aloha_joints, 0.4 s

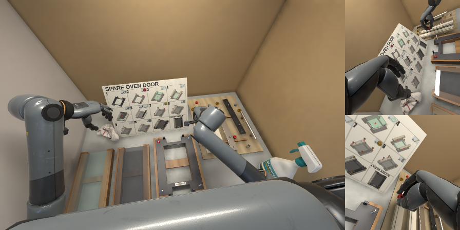R joints -6 31 -32 126 -6 -77 49, 461 -186 97, 1 -1 -100, 99 -13 1, 10, tips 16 33 123, 25 59 125, 6 59 125, -13 42 59. L joints -1 21 5 135 47 -98 -22, 449 241 207, 0 -1 -100, -70 71 -1, 45, tips 17 -16 124, 26 -78 124, 6 -78 124, -15 -78 121. Torso joints 761. Base. Camera 121 -10 675, 57 -8 -82, -14 -99 0
[-0.018, 0.374, 0.091, 2.355, 0.827, -1.713, -0.385, 0.47, 0.017, -0.016, 0.124, 0.026, -0.078, 0.124, 0.006, -0.078, 0.124, -0.015, -0.078, 0.121, -0.112, 0.536, -0.559, 2.201, -0.101, -1.352, 0.854, 0.11, 0.016, 0.033, 0.123, 0.025, 0.059, 0.125, 0.006, 0.059, 0.125, -0.013, 0.042, 0.059, 0.761, 0.000, 0.000, 0.000]

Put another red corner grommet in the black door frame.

[-0.018, 0.374, 0.091, 2.355, 0.826, -1.712, -0.385, 0.47, 0.017, -0.016, 0.124, 0.026, -0.078, 0.124, 0.006, -0.077, 0.124, -0.015, -0.078, 0.121, -0.216, 0.563, -0.655, 2.259, -0.163, -1.270, 0.825, 0.00, 0.017, 0.039, 0.122, 0.025, 0.056, 0.124, 0.006, 0.056, 0.123, -0.013, 0.042, 0.059, 0.761, 0.000, 0.000, 0.000]
